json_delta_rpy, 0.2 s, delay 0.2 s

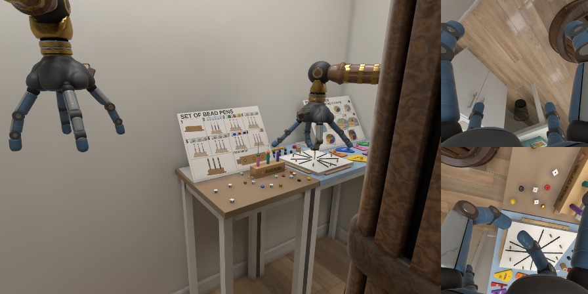R 465 -213 935, 2 3 -100, 91 -42 1, 21, tips 0 -21 162, 143 0 160, 0 20 163, -146 0 158. L 419 572 1090, 0 0 -100, 26 -97 0, 195, tips 0 110 179, 110 0 179, 0 -110 179, -110 0 179. Base. Camera -261 470 1225, 89 -37 -28, -39 -92 -2

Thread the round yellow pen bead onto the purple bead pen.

{"right": {"position": {"x": 0.2, "y": -0.9, "z": -31.1}}}
